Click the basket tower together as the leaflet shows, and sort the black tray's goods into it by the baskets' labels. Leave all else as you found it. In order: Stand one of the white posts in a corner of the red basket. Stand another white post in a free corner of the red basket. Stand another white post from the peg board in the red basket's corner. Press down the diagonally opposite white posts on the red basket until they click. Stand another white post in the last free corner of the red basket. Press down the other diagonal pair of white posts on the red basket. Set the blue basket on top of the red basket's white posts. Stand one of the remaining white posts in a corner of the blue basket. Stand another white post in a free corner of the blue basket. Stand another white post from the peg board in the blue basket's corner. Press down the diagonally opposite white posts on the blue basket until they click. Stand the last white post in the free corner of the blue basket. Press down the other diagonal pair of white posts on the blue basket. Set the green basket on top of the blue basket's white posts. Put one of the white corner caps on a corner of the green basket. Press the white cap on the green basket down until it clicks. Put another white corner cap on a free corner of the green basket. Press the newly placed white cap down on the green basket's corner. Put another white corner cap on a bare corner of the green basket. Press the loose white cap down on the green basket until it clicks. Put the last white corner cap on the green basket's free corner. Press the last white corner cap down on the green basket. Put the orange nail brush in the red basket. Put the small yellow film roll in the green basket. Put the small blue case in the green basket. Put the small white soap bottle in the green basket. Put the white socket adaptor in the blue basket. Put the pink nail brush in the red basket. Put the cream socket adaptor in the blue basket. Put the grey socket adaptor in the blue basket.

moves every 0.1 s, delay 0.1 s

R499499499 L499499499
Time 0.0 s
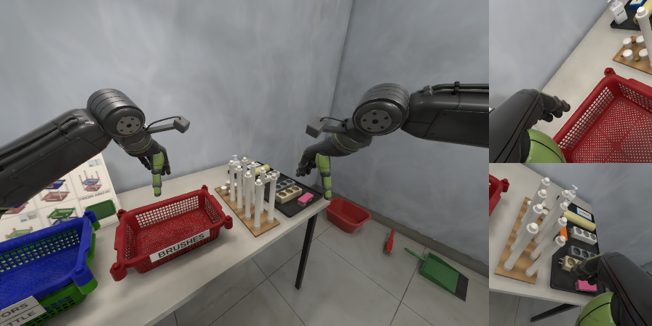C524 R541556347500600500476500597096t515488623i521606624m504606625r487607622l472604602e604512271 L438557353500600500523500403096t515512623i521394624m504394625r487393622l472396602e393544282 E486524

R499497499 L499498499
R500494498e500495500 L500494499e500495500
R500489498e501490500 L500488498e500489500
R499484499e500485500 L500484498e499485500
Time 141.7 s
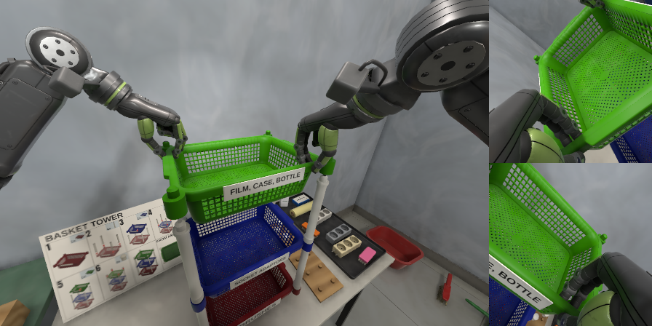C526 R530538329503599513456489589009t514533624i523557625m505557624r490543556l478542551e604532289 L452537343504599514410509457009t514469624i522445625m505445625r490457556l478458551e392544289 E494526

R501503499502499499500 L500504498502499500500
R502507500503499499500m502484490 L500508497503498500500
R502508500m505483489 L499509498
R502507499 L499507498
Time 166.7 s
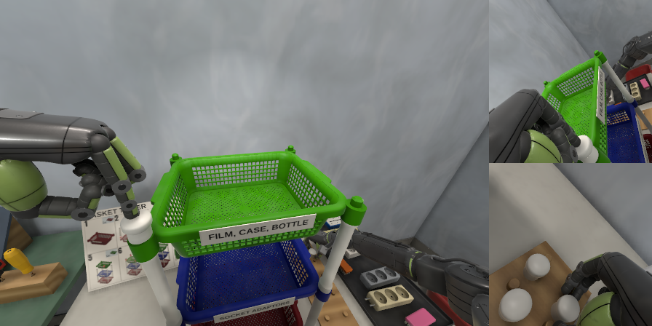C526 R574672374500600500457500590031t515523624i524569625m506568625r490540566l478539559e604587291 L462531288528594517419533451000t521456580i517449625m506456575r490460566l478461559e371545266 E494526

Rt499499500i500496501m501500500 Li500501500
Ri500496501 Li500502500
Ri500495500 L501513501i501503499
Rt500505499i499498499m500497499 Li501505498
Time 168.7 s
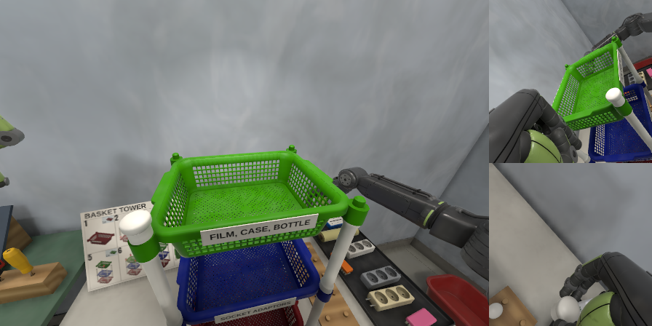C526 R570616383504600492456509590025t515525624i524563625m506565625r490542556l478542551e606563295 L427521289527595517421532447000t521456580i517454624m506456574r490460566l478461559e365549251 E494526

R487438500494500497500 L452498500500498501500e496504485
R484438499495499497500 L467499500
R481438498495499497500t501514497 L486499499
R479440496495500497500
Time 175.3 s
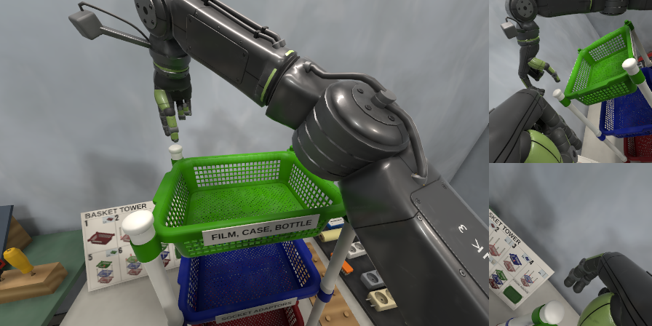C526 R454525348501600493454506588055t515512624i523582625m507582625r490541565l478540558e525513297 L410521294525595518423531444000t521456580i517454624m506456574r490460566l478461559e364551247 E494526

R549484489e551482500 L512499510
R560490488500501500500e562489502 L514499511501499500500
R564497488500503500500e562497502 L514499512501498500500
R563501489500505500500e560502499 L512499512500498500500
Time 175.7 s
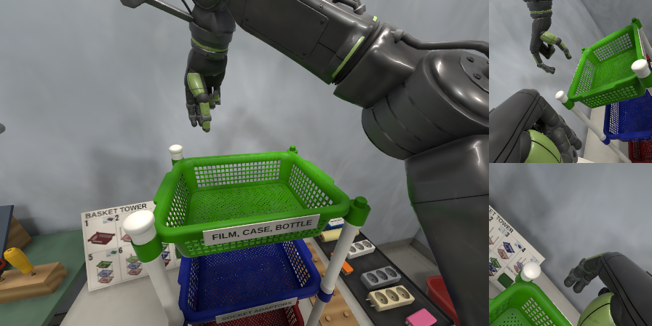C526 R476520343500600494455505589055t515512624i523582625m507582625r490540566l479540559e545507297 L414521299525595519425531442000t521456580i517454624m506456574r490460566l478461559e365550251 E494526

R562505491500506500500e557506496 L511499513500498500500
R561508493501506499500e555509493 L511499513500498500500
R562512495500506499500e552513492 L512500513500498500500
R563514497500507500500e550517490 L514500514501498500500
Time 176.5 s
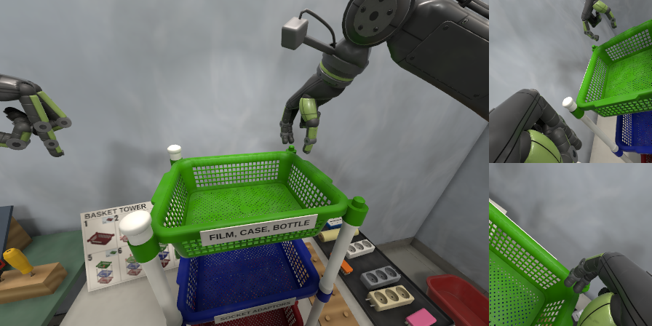C526 R527530340500600495472504596055t515512624i523582625m506582625r490540566l479540559e593517289 L424522312524595520428531438000t521456580i517454624m506456574r490460566l478461559e368548260 E494526

L499499498
L498500498
hold
hold
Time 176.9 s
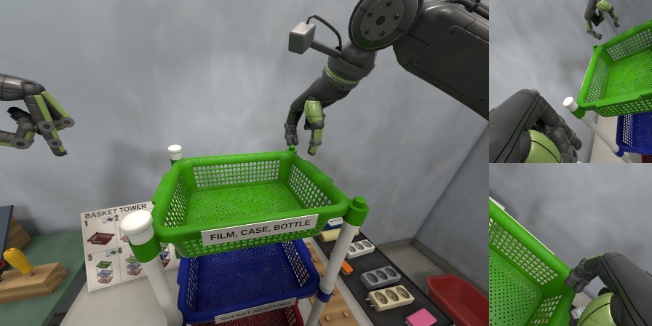C526 R528531340500600495472505596055t515512624i523582625m507582625r490540566l479540559e595519289 L424522312524595520428531437000t521456580i517454624m506456574r490460566l478461559e369548260 E494526

R527510502500503500500 L508499506500499501500
R551522504501506501500 L513500512500498501500
R560528505501506501500 L516501514
R558529505500506500500e533528478 L516501514500498500500
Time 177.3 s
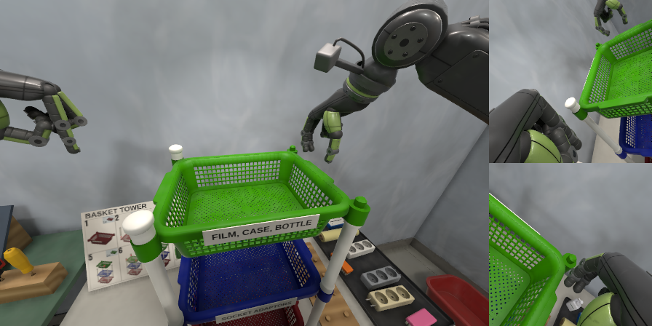C526 R542537341499600496477504597055t515512624i523582625m507582625r490540566l479540559e603524286 L427522315523595520429531436000t521456580i517454624m506456574r490460566l478461559e370547263 E494526

R554530506500506500500 L513501514
R552532507501506500500 L511500513501498500500
R550535508501506499500 L510501514501498500500
R548537508500506499500 L512501514500498500500
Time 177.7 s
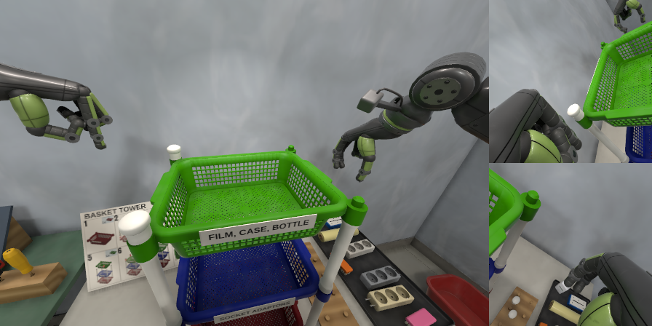C526 R566552344499600497486503599055t515512624i523582625m507582625r490540566l479540559e616538276 L433523322522595521431531434000t521456580i517454624m506456574r490460566l478461559e372546268 E494526

R546539509500506500500 L513500514500498500500
R544542510501506500500 L513499514501498500500
R540545511501506500500 L512499514501498500500
R535548511501507500500 L511498513500498500500
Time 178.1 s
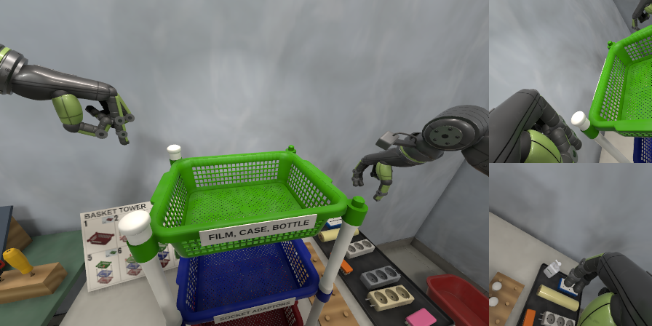C526 R586570349499600497495503600055t515512624i523582625m506582625r490540566l479540559e623550266 L438523329521595522433531432000t521456580i517454624m506456574r490460566l478461559e376545273 E494526

R527552511501507499500 L511498514500498500500
R519555511501506499500 L511498514500498500500
R508558511501506500500 L511497513501498500500
R498560511501507500500e497504506 L510497512501498500500
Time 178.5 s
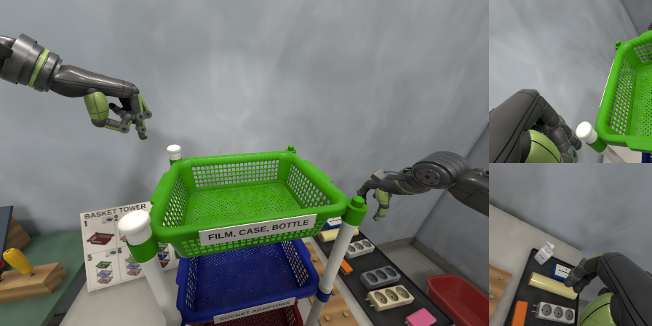C526 R597595354500600498505502600055t515512624i523582625m507582625r490540566l479540559e625556261 L444523336520595522435530430000t521456580i517454624m506456574r490460566l478461559e380543278 E494526

R486558509501507500500e496501513 L509498511500498499500
R477556508501506500500e493502521 L509499511500498499500
R471555507501506500500 L508500510
R467552506501507500500 L507500510501499500500
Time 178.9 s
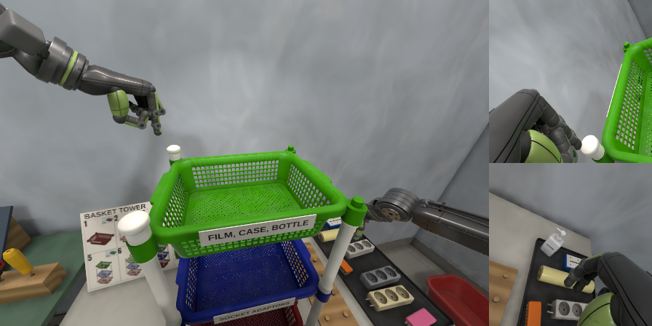C526 R591622358499600498515502599055t515512624i523582625m507582625r490540566l479540559e623558266 L448522341520595523437531429000t521456580i517454624m506456574r490460566l478461559e384541282 E494526

R464550504501507500500 L507501508501498500500
R462549504501507500500 L506502507
R462548503501507500500e474517539 L505504505500499500500
R464546502501507500500 L504505504500499500500e501500501
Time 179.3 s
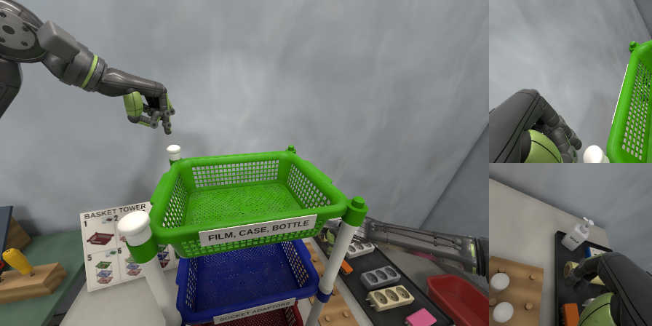C526 R575645361499600499525501597055t515512624i523582625m507582625r490540566l479540559e616563281 L452523345520595524438531427000t521456580i517454624m506456574r490460566l478461559e387541284 E494526

R471542502501506500500 L502506502500499500500
R478535501501505500500 L500505499
R488521499 L500504499
R497505499501501500500 L500500498
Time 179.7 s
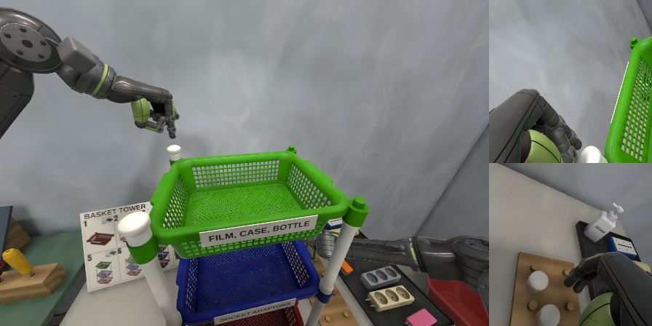C526 R564663361500600499533501594055t515512624i523582625m507582625r490540566l479540559e605572293 L453527347519595523439530427000t521456580i517454624m506456574r490460566l478461559e387542284 E494526

hold
L500499498
hold
hold
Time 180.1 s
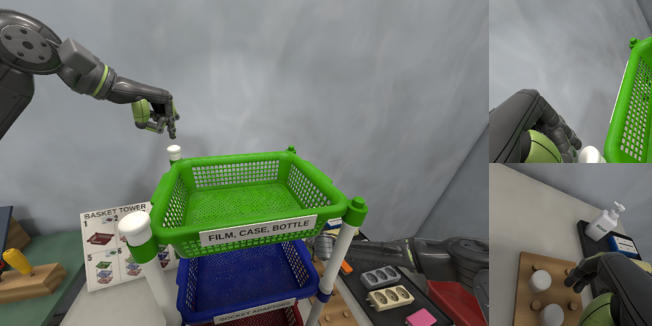C526 R564663362500600500533500594055t515512624i523582625m507582625r490540566l479540559e604574294 L453527347519595524439531427000t521456580i517454624m506456574r490460566l478461559e387542284 E494526

R499499500 L499499500
R498499500 L498499500
hold
hold
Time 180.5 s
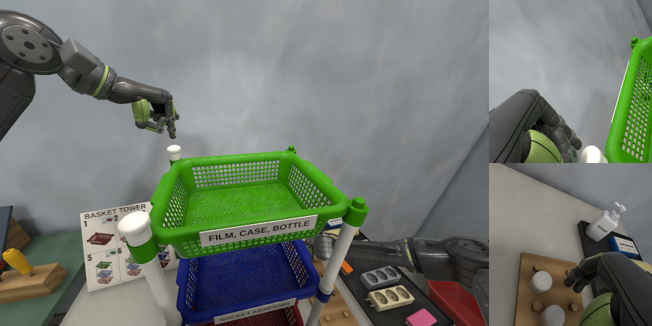C526 R564663362500600500533500594055t515512624i523582625m507582625r490540566l479540559e604574294 L453527347519595524439531427000t521456580i517454624m506456574r490460566l478461559e387542284 E494526

hold
R500509497t500505500i500495500m500495500 L499504497
R501521496 L498509496
R500524497t500505500i500495500m500495500 L498509497
R499520499t500504500i500495500m500495500 L499508498
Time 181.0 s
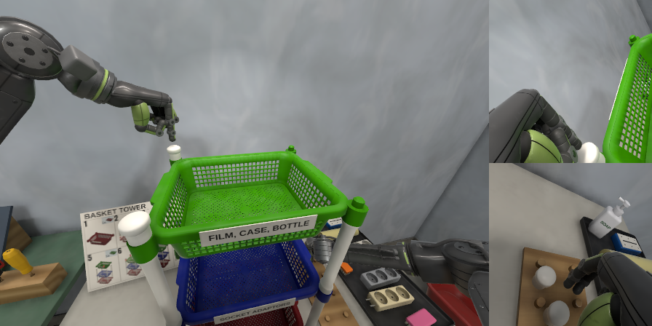C526 R564668361500600500533500594048t515515624i523578625m506578625r490540566l479540559e603576295 L452529347519595524439531427000t521456580i517454624m506456574r490460566l478461559e386543284 E494526

R500511499t500504500i500495500m500495500 L499508498
R500503499i500495500m500495500 L499509497
Rt500504500i500495500m500495500 L499511497i500498501
Rt500504500i500495500m500495500 L498515498
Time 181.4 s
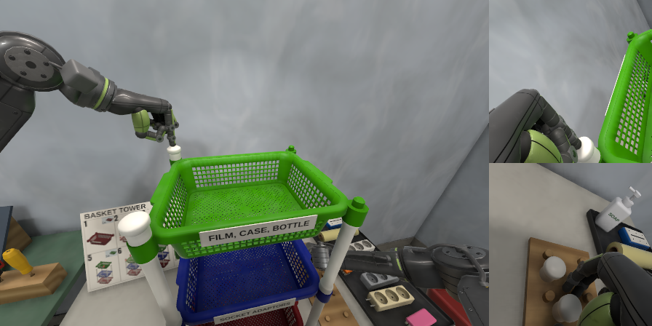C526 R564674361500600500533500594038t515520624i523572625m506573625r490540566l479540559e601580295 L452531346520595525440532427000t521456580i517452624m506456574r490460566l478461559e384546283 E494526

Rt500504500i500495500m500495500 L498518500
Rt500504500i500495500m500495500 L499520501i500503499
Rt500504500i500495500m500495500 L501521502497500502500
Rt500504500i500495500m500495500
